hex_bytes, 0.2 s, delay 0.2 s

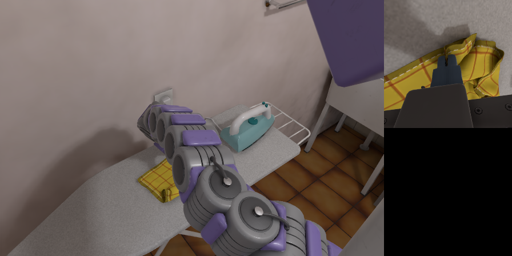R -48 873 804, 28 89 36, 65 -45 60, 2. Base. Camera 1782, 1 68 73, 100 -1 0

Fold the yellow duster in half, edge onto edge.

8017F6805800800800FBF800800800
